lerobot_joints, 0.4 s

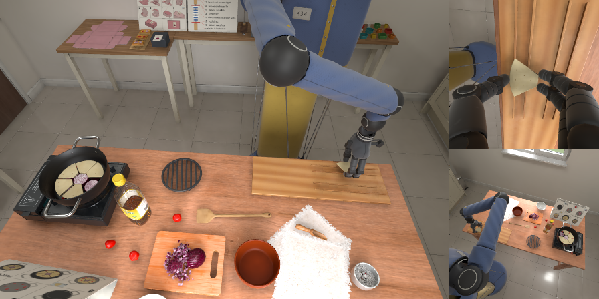R joints 92 -9 -117 107 -63 -7 -161, 485 234 57, 1 0 -100, 100 8 1, 55, tips 0 -40 176, 15 37 178, -15 38 178. Torso joints 908. Base. Camera 1222 -150 970, -63 -13 -77, -17 98 -3
{"j1.pos": 91.7, "j2.pos": -8.7, "j3.pos": -117.4, "j4.pos": 106.7, "j5.pos": -63.1, "j6.pos": -6.9, "j7.pos": -161.3, "grip.pos": 36, "thumb_x.pos": 0.0, "thumb_y.pos": -40.0, "thumb_z.pos": 176.4, "index_x.pos": 15.2, "index_y.pos": 37.4, "index_z.pos": 177.8, "middle_x.pos": -15.2, "middle_y.pos": 37.7, "middle_z.pos": 178.2, "t1.pos": 908.5, "forward.pos": 0.0, "left.pos": 0.0, "turn_left.pos": 0.0}

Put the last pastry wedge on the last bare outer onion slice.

{"j1.pos": 94.8, "j2.pos": 0.2, "j3.pos": -116.2, "j4.pos": 114.9, "j5.pos": -63.8, "j6.pos": -7.4, "j7.pos": -155.6, "grip.pos": 26, "thumb_x.pos": 0.0, "thumb_y.pos": -35.9, "thumb_z.pos": 175.8, "index_x.pos": 15.2, "index_y.pos": 35.1, "index_z.pos": 177.9, "middle_x.pos": -15.2, "middle_y.pos": 35.2, "middle_z.pos": 177.9, "t1.pos": 908.5, "forward.pos": 0.0, "left.pos": -0.1, "turn_left.pos": 0.0}
